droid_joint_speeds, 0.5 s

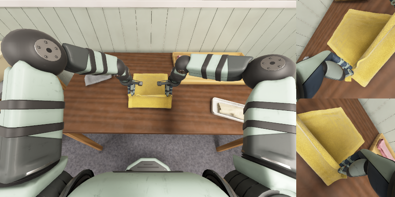R joints 113 22 57 92 57 -5 -22, 531 -116 91, -33 1 -94, 94 5 -33, 0, tips 13 32 106, 18 45 106, 1 44 106, -10 39 102. L joints 128 4 27 94 24 -16 -7, 537 96 91, -32 1 -95, -94 12 32, 0, tips 13 -30 105, 18 -42 105, 6 -42 105, -11 -38 103. Torso joints 702. Base. Head 0 55. Camera 127 0 624, 57 0 -82, 0 -100 0

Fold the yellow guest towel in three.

[-0.14, -0.18, -0.09, -0.50, -0.05, -0.27, -0.22, 1.00, 0.000, 0.000, 0.000, 0.000, 0.000, 0.000, 0.000, 0.000, 0.000, 0.000, 0.000, 0.000, -0.25, -0.09, -0.06, -0.48, -0.04, -0.31, -0.11, 1.00, 0.000, 0.000, 0.000, 0.000, 0.000, 0.000, 0.000, 0.000, 0.000, 0.000, 0.000, 0.000, 0.000, 0.000, 0.000, 0.000, 0.00, 0.00]
